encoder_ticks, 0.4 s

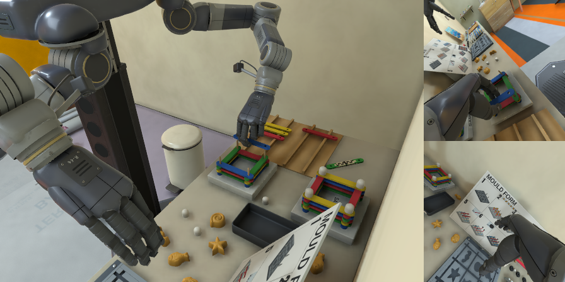R joints 99 74 -53 103 82 -91 -3, 371 -473 1053, 0 0 -100, 100 0 0, 96, tips 15 -12 123, 21 106 124, 4 106 125, -13 107 122, -28 104 102. L joints 37 80 -97 99 104 -56 -46, 387 17 884, 0 0 -100, 18 98 0, 14, tips 15 -33 125, 23 -61 125, 6 -62 125, -10 -40 65, -21 -39 58. Torso joints 545. Base. Camera 629 -660 1397, -38 72 -58, 90 43 -7
3169,2891,1441,3222,2986,1008,2011,96,15,-12,123,21,106,124,4,106,125,-13,107,122,-28,104,102,2467,2957,942,3177,3236,1409,1528,14,15,-33,125,23,-61,125,6,-62,125,-10,-40,65,-21,-39,58,545,0,0,2048

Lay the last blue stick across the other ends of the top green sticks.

3169,2891,1441,3223,2986,1007,2011,96,15,-12,123,21,106,124,4,106,125,-13,107,122,-28,104,102,2461,2942,930,3168,3222,1419,1523,11,15,-35,124,24,-61,126,6,-61,125,-10,-40,64,-21,-39,59,545,0,0,2048
